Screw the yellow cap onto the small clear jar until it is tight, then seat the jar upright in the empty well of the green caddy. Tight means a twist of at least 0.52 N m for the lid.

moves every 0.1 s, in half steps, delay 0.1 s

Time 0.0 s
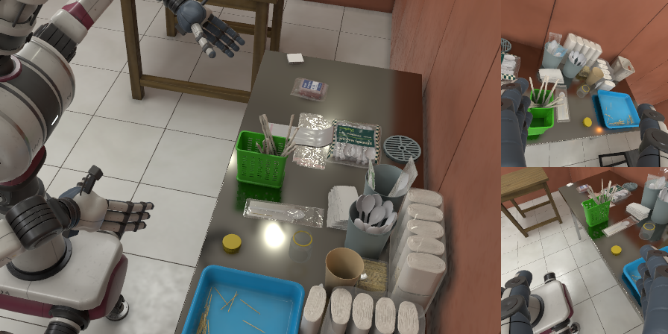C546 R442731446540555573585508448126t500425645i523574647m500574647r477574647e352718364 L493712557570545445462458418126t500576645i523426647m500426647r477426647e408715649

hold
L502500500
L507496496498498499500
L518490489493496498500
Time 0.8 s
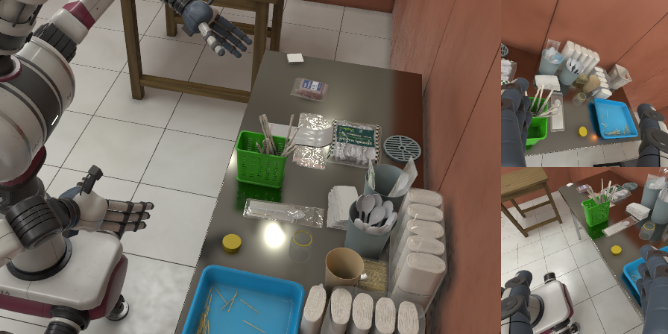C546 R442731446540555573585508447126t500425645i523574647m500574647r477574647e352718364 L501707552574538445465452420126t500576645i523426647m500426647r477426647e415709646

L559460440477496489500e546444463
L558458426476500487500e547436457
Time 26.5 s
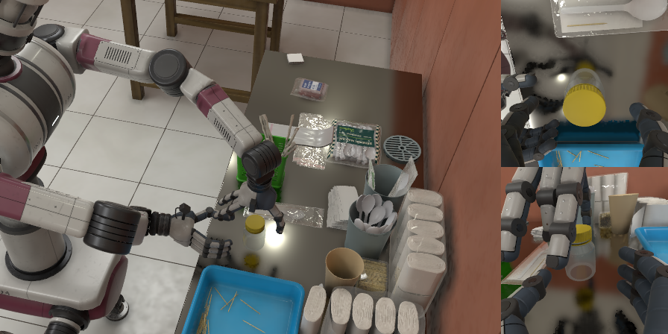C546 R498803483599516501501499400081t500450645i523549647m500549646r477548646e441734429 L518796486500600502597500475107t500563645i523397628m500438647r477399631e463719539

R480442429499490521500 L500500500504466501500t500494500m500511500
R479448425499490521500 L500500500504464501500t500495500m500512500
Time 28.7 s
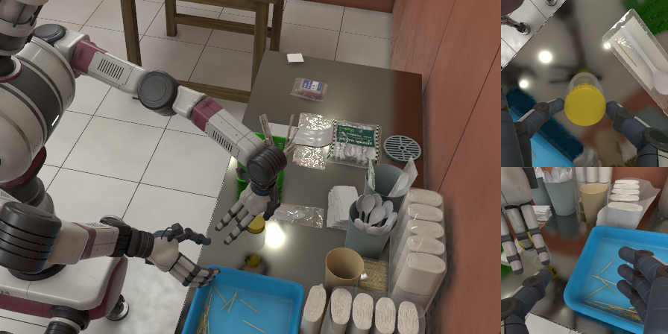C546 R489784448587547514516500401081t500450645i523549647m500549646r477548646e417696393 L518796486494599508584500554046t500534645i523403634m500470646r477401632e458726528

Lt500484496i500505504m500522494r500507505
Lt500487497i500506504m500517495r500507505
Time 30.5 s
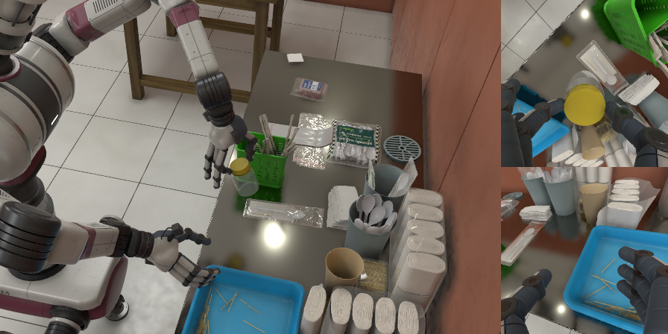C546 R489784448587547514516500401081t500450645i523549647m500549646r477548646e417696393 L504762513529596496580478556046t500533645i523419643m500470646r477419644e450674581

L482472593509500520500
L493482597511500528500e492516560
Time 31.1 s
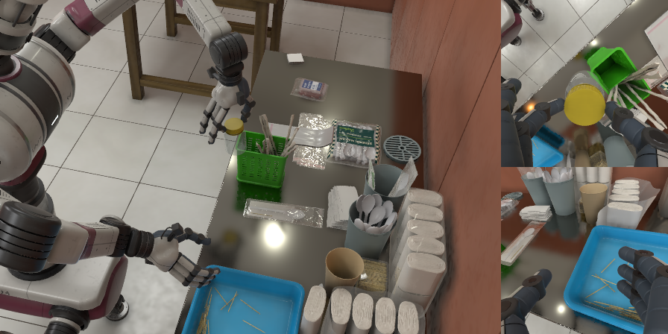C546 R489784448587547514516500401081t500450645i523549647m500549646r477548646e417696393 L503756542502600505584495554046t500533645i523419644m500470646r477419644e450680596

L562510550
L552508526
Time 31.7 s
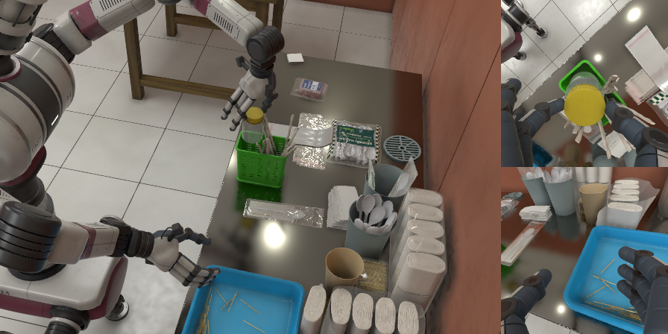C546 R489784448587547514516500401081t500450645i523549647m500549646r477548646e417696393 L516758552494599509584500554046t500533645i523419644m500470646r477419644e455685591

hold
L500502498
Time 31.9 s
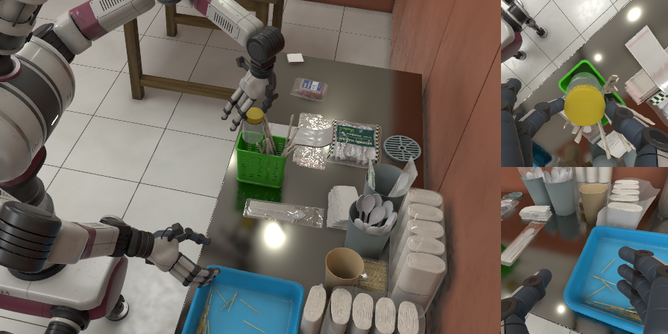C546 R489784448587547514516500401081t500450645i523549647m500549646r477548646e417696393 L516758552494599509584500554046t500533645i523419644m500470646r477419644e455685591

L499512496
L501524496
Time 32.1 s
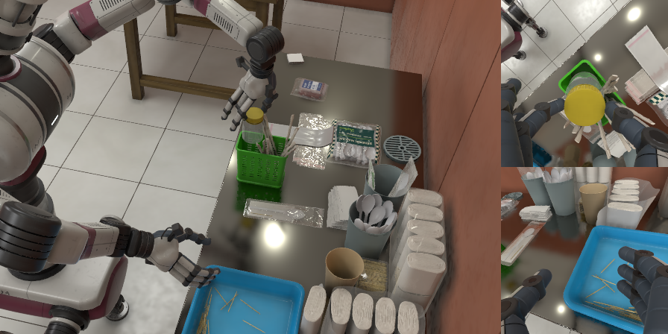C546 R489784448587547514516500401081t500450645i523549647m500549646r477548646e417696393 L516758551494599509584500554046t500533645i523419644m500470646r477419644e455686591

L501546496
L500564498
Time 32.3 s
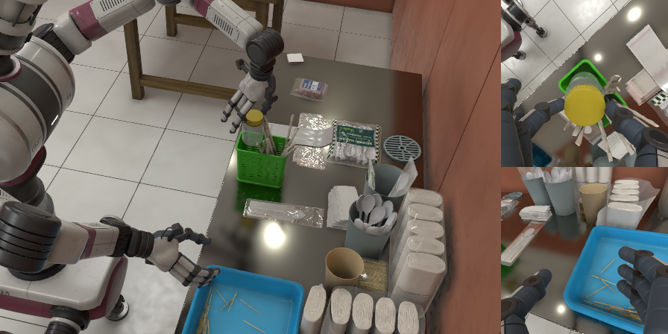C546 R489784448587547514516500401081t500450645i523549647m500549646r477548646e417696393 L516762551494599509584500554046t500533645i523419644m500470646r477419644e456687591

L500574500e513532503
L500570500e514536505
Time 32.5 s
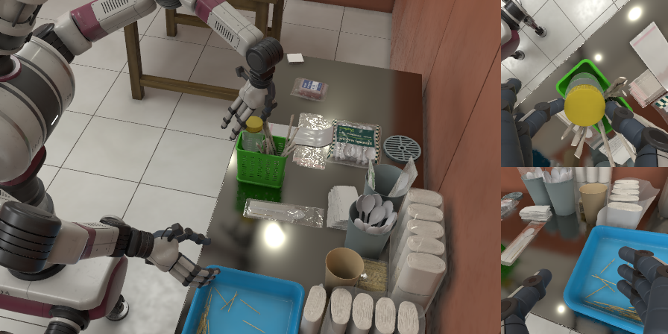C546 R489784448587547514516500401081t500450645i523549647m500549646r477548646e417696393 L516769551494599509584500554046t500533645i523419644m500470646r477419644e457691591

L500564500
L500552500
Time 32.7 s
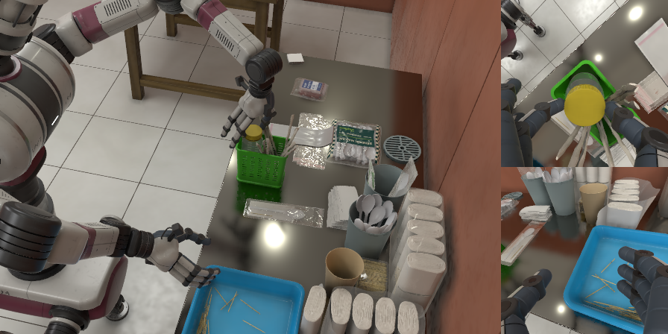C546 R489784448587547514516500401081t500450645i523549647m500549646r477548646e417695393 L516777551494599509584500554046t500533645i523419644m500470646r477419644e459694591

L498542500
L500530500
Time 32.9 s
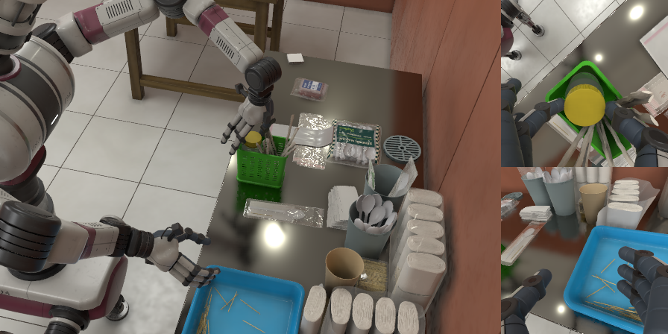C546 R489784448587547514516500401081t500450645i523549647m500549646r477548646e417696394 L516782551494599509584500554046t500533645i523419644m500470646r477419644e460696590

L500520500
L500512500
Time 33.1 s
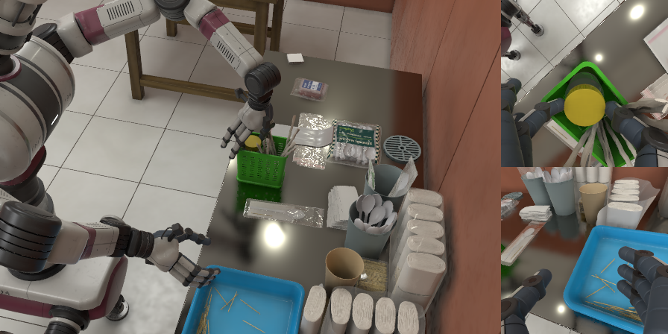C546 R489784448587547514516500401081t500450645i523549647m500549646r477548646e417696394 L516785551494599509584500554046t500533645i523419644m500470646r477419644e460697590

hold
hold
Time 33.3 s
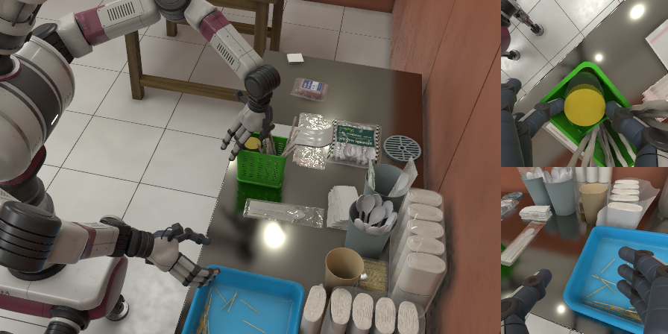C546 R489784448587547514516500401081t500450645i523549647m500549646r477548646e417696394 L516786551494599509584500554046t500533645i523419644m500470646r477419644e460698590

hold
Lt500497499m500505499
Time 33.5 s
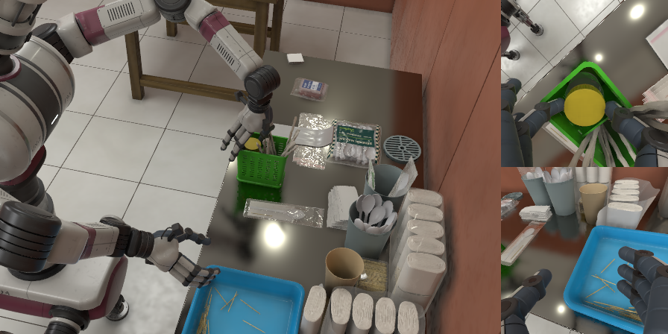C546 R489784448587547514516500401081t500450645i523549647m500549646r477548646e417696394 L516786551494599509584500554046t500533645i523419644m500470646r477419644e460697590

Lt500501500m500499500
Lt500502500m500498500
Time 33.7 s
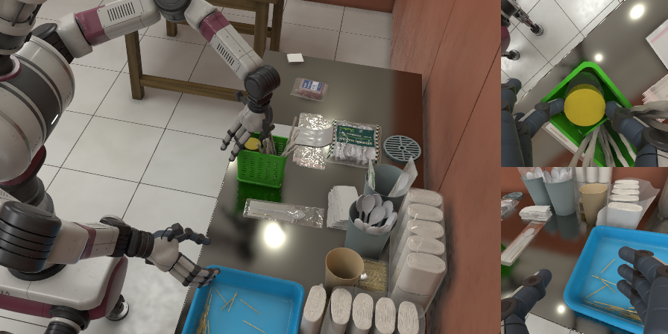C546 R489784448587547514516500401081t500450645i523549647m500549646r477548646e417696394 L516786551494599509584500554047t500534645i523419644m500469647r477419644e460697590

Lt500503500m500497500
Lt500504500m500497500
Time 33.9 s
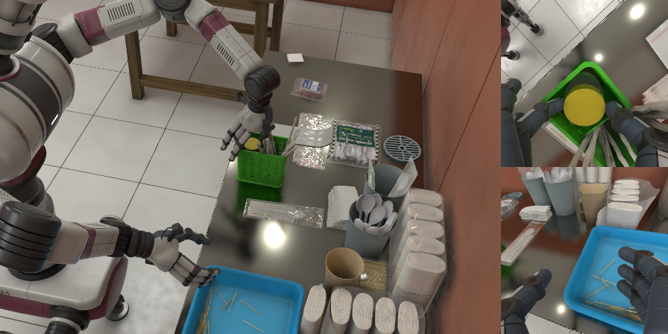C546 R489784448587547514516500401081t500450645i523549647m500549646r477548646e417696394 L516786551494599509584500554049t500534645i523419644m500468647r477419644e460697590

hold
Lt500504500m500497500
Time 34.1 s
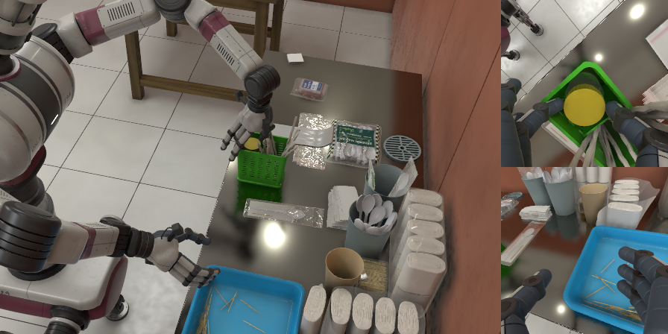C546 R489784448587547514516500401081t500450645i523549647m500549646r477548646e417696394 L516786551494599509584500554049t500535645i523419644m500468647r477419644e460697590

Lt500504500m500496500
Lt500505500
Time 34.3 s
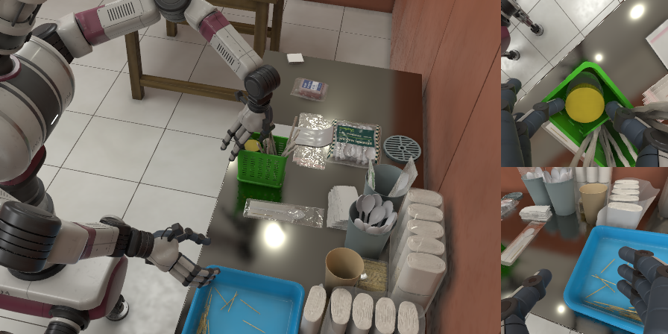C546 R489784448587547514516500401081t500450645i523549647m500549646r477548646e417696394 L516786551494599509584500554050t500535645i523419644m500468646r477419644e460697590

Lm500495500
Lt500505500
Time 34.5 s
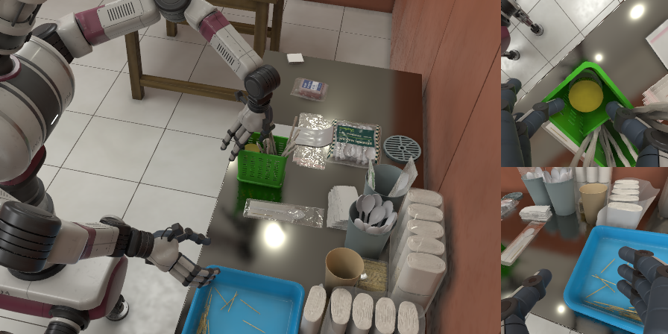C546 R489784448587547514516500401081t500450645i523549647m500549646r477548646e417696394 L516786551494599509584500554050t500536644i523419644m500468646r477419644e460697590

Lm500494500
L500490500t500506501
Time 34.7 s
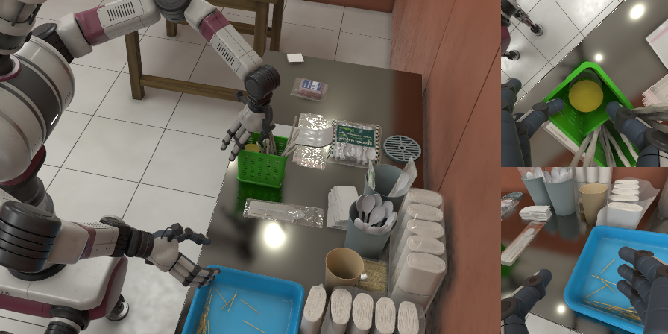C546 R489784448587547514516500401081t500450645i523549647m500549646r477548646e417696394 L516786551494599509584500554051t500536644i523419644m500467646r477419644e460697590

L500474500
L494448501499500494500
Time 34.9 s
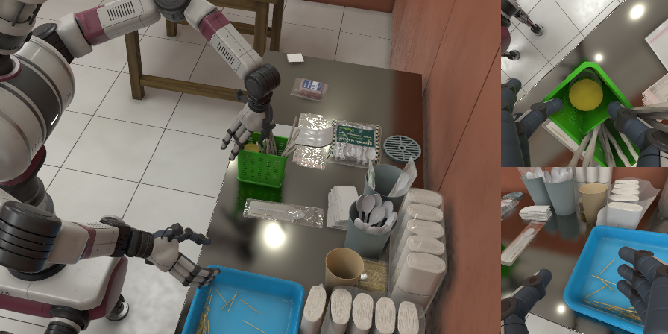C546 R489784448587547514516500401081t500450645i523549647m500549646r477548646e417696394 L516783551494599509584500554059t500540645i523419644m500463646r477419644e460696590

L484424502497500486500t500502500i500493496m500498500r500493496
L474412504493500479500t500508499i500487492m500491500r500487492
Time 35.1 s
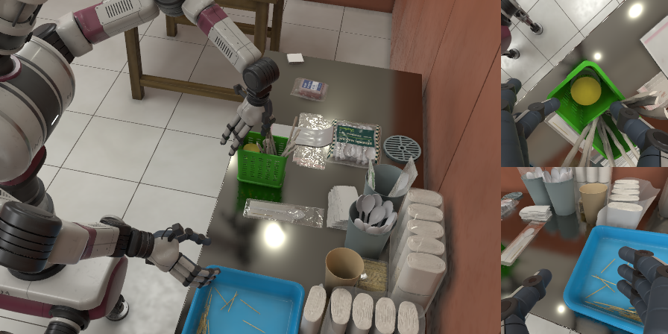C546 R489784448587547514516500401081t500450645i523549647m500549646r477548646e417696393 L514776551499600508584497554061t500541645i523418643m500462646r477418643e456690594

L465414507491502473500t500516499i500486492m500483500r500484490e439440569
L459418508490502469500t500518500i500488492m500481500r500485490e431452579
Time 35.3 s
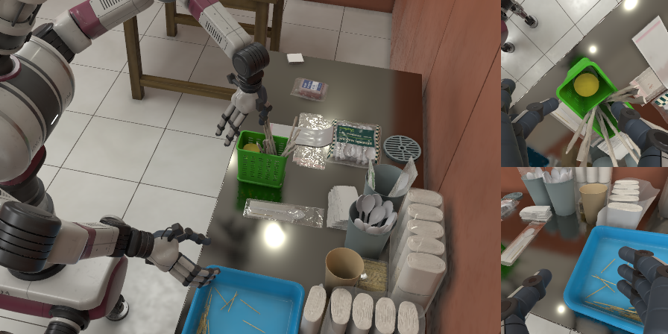C546 R489784448587546514516500401081t500450645i523549647m500549646r477548646e417696393 L511766552509600504584490554073t500546645i523409638m500455647r477409638e450684601

L457420509488502468500i500491493e426458576
L463432507489500472500i500493494r500494495e435468562
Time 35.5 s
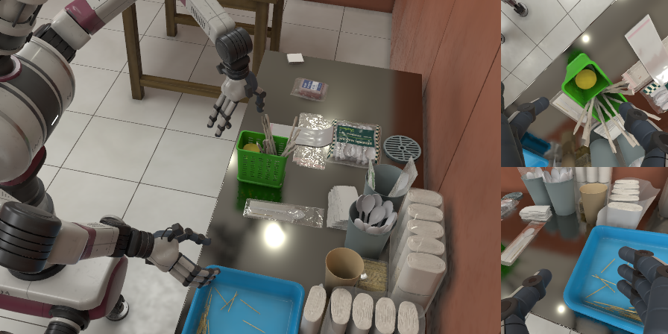C546 R489784448587547514516500401081t500450645i523549647m500549646r477548646e417696393 L507758553521598500582482554094t500556645i523403634m500444647r477400632e442679609

L472452505493500479500t500503500i500494495
L486476501
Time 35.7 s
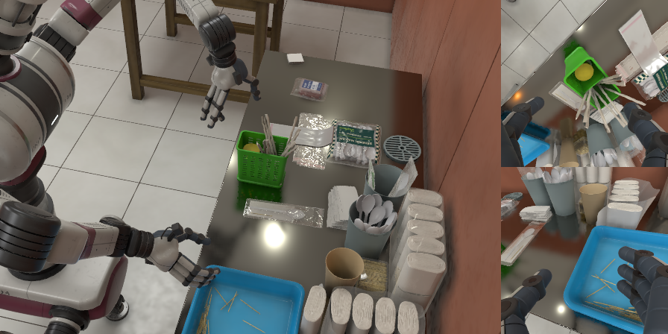C546 R488783448587546514516500401081t500450645i523549647m500549646r477548646e417696393 L504752553530595497581477554099t500559645i523399631m500442646r477399631e437677614

L496492501500500498500r500497498
hold
